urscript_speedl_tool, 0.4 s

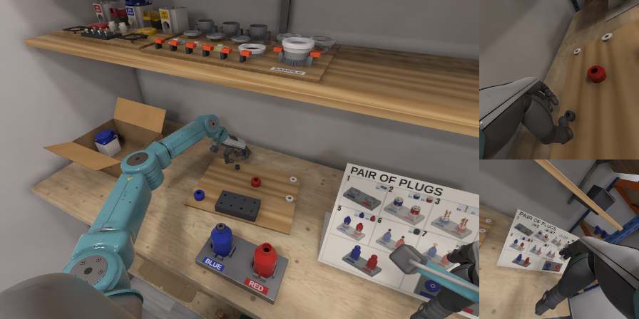R 266 326 122, 1 99 14, 80 -10 60, 96, tips 15 -12 123, 21 106 124, 4 106 125. L -10 623 721, 1 100 0, -94 0 -34, 18, tips 17 -24 106, 17 -70 108, 7 -44 74. Base. Camera 668, 0 65 76, 100 0 0

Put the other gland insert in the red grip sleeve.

speedl(in_tool([0.000, 0.000, 0.000, 0.00, 0.00, 0.00]), a=5) # right
rq_move(0) # right
set_thumb([0.000, 0.000, 0.000]) # right
set_index([0.000, 0.000, 0.000]) # right
set_middle([0.000, 0.000, 0.000]) # right
speedl(in_tool([0.000, 0.000, 0.023, 0.00, 0.00, 0.00]), a=5) # left
rq_move(207) # left
set_thumb([0.000, 0.000, 0.000]) # left
set_index([0.000, 0.000, 0.000]) # left
set_middle([0.000, 0.000, 0.000]) # left
set_base([0.000, 0.000, 0.000])
